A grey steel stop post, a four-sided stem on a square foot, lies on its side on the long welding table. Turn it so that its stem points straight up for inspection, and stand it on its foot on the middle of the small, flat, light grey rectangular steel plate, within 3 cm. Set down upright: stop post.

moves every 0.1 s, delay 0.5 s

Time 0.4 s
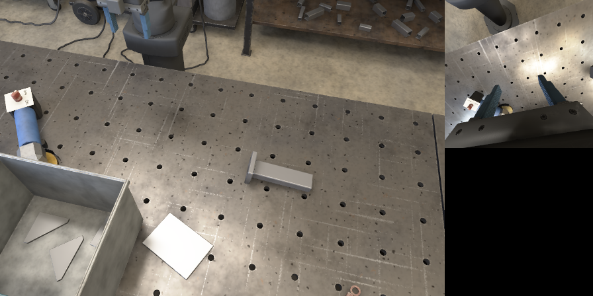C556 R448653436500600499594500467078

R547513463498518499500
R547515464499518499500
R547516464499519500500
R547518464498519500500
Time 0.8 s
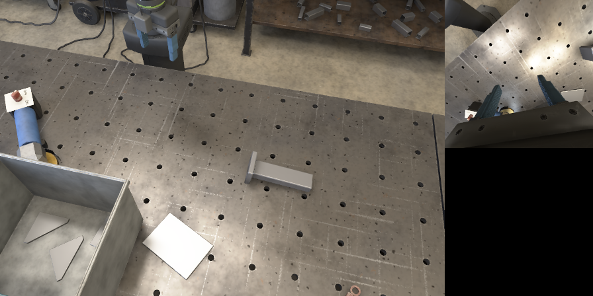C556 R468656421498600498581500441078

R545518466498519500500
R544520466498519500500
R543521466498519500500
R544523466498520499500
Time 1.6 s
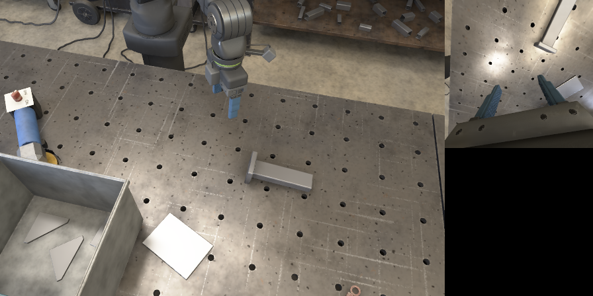C556 R508671391496600496536498407078

R529527477498521500500
R521522484499516500500
R511513490499510500500
R504507496499505500500
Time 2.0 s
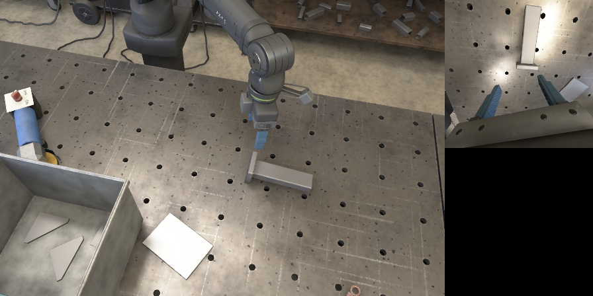C556 R527682377494600495504496400078

hold
R500500500
hold
hold
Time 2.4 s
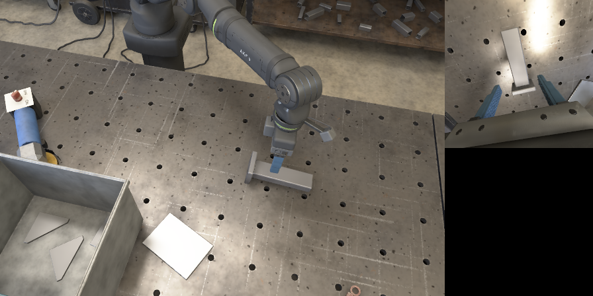C556 R536692370493600495479494402078

R500509499502499501500
R500524499504499502500
R500537499505500503500
R499541500505500502500
R499538500
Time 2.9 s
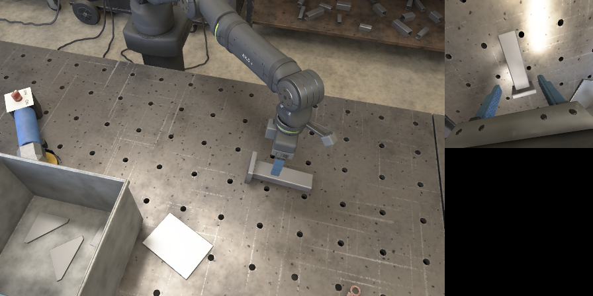C556 R536692370493600495478493403078

R498526500501500501500
R499513500
hold
hold
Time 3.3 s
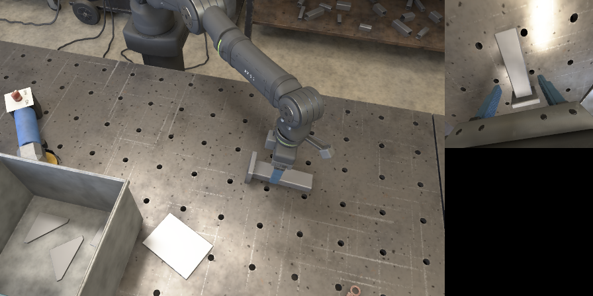C556 R536706369490599501479499402078

hold
hold
R500500500500500500460
R500500500500500500460
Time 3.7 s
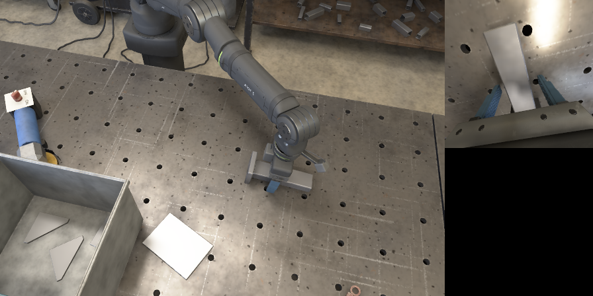C556 R536713369489599502479500402078

R500500500500500500460
R500500500500500500460
R500500500500500500460
R500500501500500500490
R500499501500500500490
R500497501500499500490
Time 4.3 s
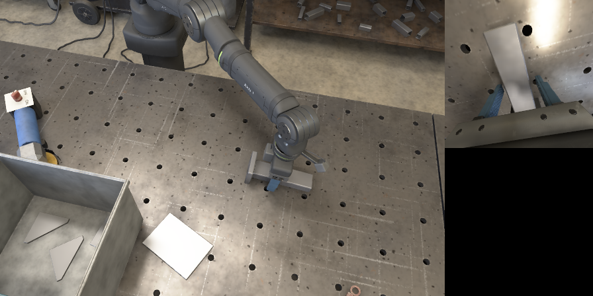C556 R536713369489599502479500402047

R500494500500499499500
R500489499499500497500
R498483497497501493500
R496476496496502489500
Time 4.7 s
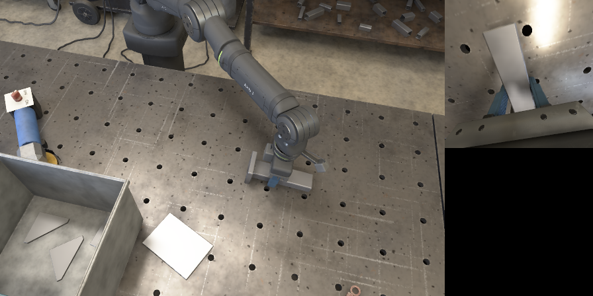C556 R536713369489599502479500402044

R494471494494503486500
R493465493492504485500
R490463491491506484500
R488464489490507484500
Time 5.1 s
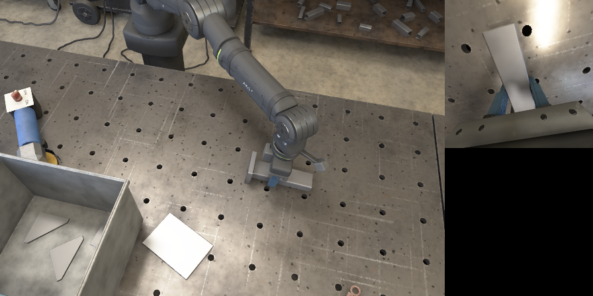C556 R536712369494600501479499402044

R486467488490507485500
R486469488490508486500
R484472487490510486500
R484477486489511487500
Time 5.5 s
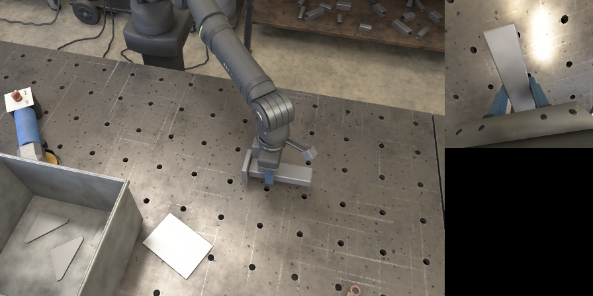C556 R533701366515598490472495404044

R482481485489511488500
R482485485490511488500
R480487484490512488500
R481490484490513490500
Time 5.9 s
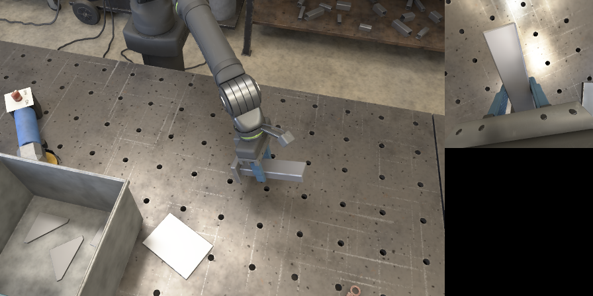C556 R527692360534590474458489410044

R479491483489514491500
R479491483489514491500
R478491483489515491500
R478491483489515492500
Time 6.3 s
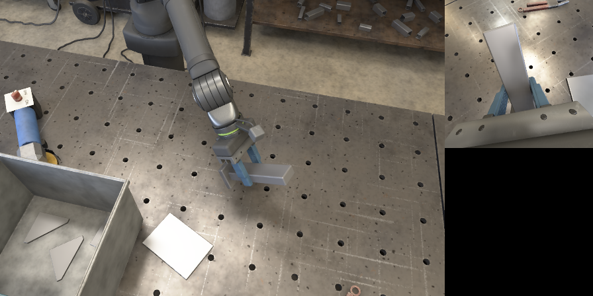C556 R520688354543578455442486420044

R478491484489515493500
R477492483489515494500
R478492483488515494500
R479492483488515495500
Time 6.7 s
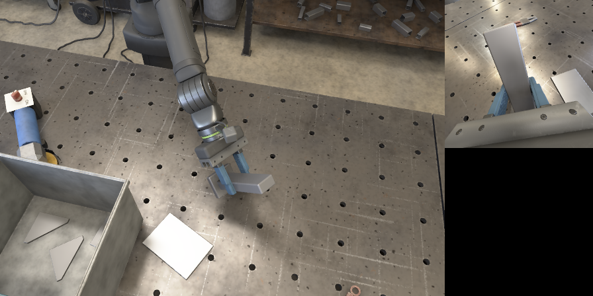C556 R511688346540565435424484437044

R479491484489515496500
R479491484489515496500
R479491484489515496500
R481492484489515497500
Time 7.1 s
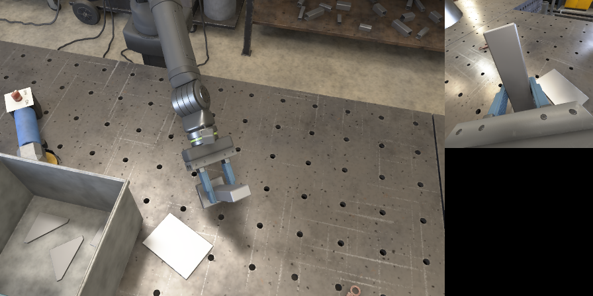C556 R501687339529550419411484458044

R481492485489515497500
R482491486488515498500
R483492487488515498500
R485494488489515498500
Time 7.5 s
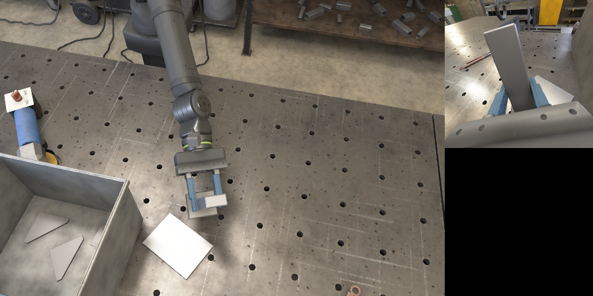C556 R492687332513536408403485481044

R485497489489515498500
R486500490489515498500
R486503491490516498500
R489503492490515499500
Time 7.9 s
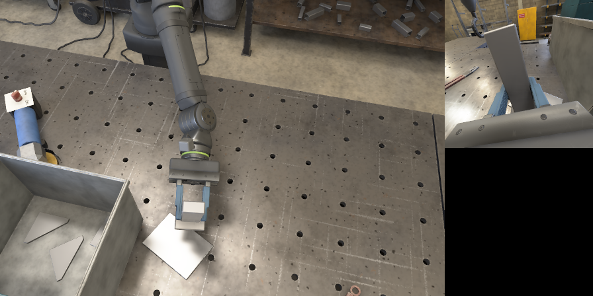C556 R484686326492522403401488506044

R492502494490513499500
R494500496491511499500
R496497497493508499500
hold
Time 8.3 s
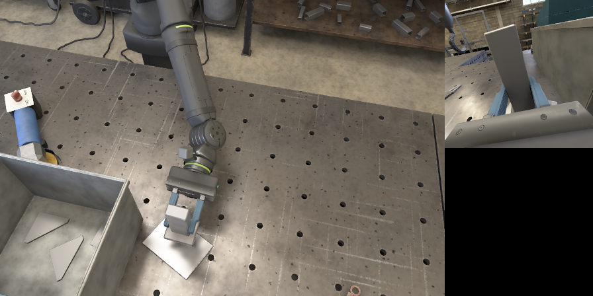C556 R477689321470509405405494530044

hold
hold
hold
hold
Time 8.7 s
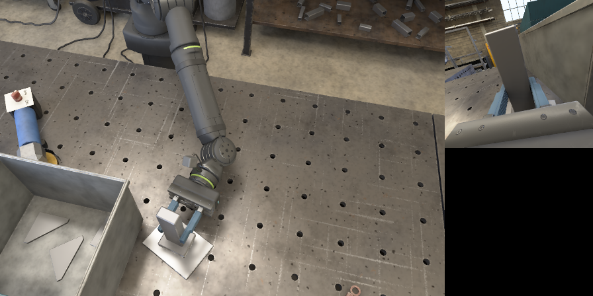C556 R474691319455500411411500545044

R500497500
R500500500498500501500
R499505501
R499507501498500501500
R500505500
R500502500
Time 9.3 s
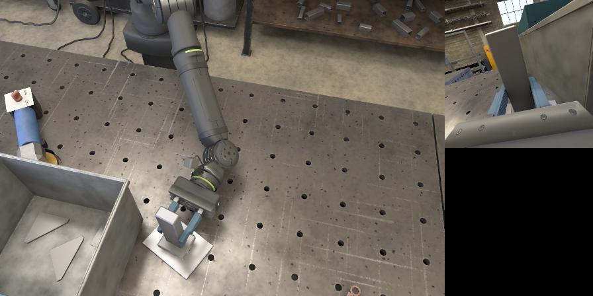C556 R474691319454500411411500546044

hold
hold
R500504500500500500534
R500505500
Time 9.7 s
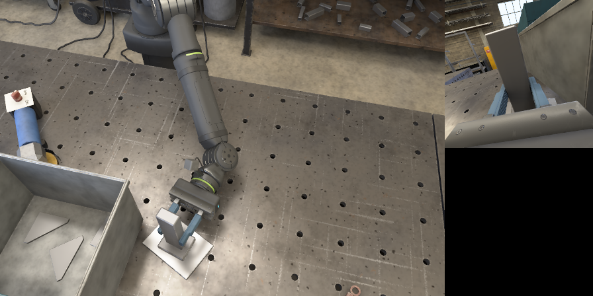C556 R474694319454498411411500546044

hold
R500504500
R500503500
R500500501
R502499505
R505498510
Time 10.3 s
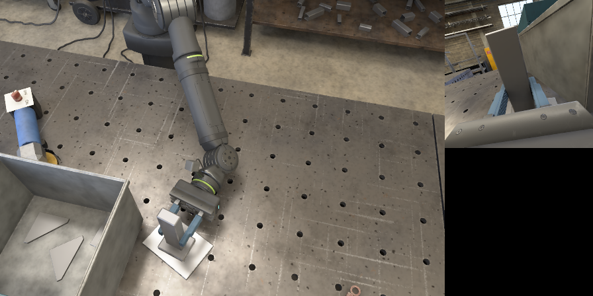C556 R474695319454497411411500546049

R511496520
R516493529
R519485535
R518480535
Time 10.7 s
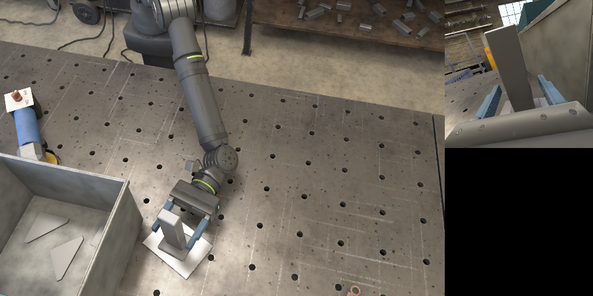C556 R474695320454497411411500546078

R516476529
R510479520
R505486511
hold
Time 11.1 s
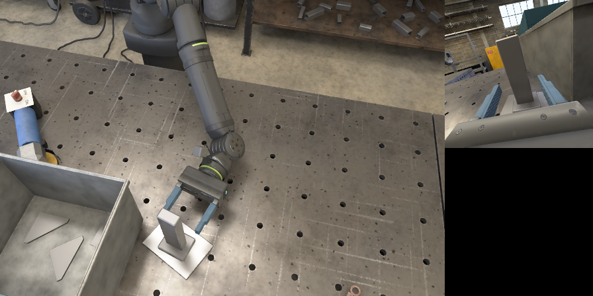C556 R480691331454497411411500546078

R500500500
hold
R500500500
hold
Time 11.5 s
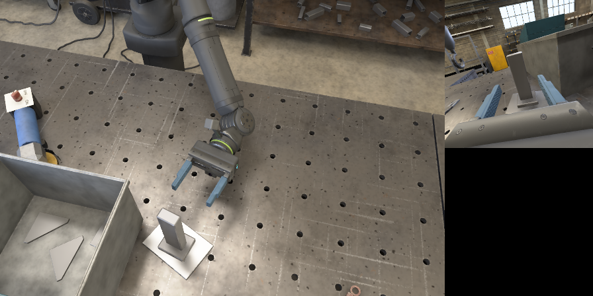C556 R485683341454497411411500546078

hold
hold
hold
hold
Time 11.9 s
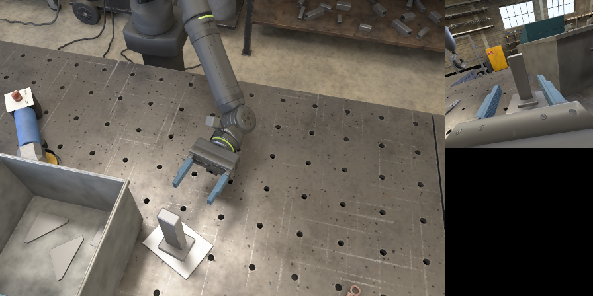C556 R485682341454497411411500546078

hold
hold
hold
hold
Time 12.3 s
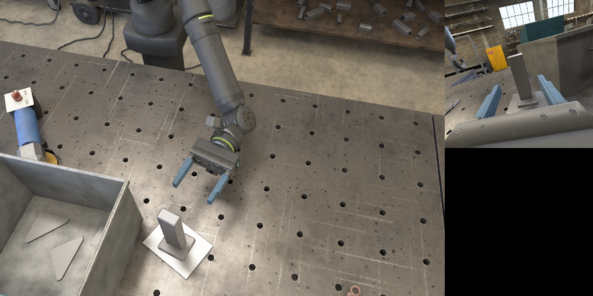C556 R485683341454497411411500546078

done
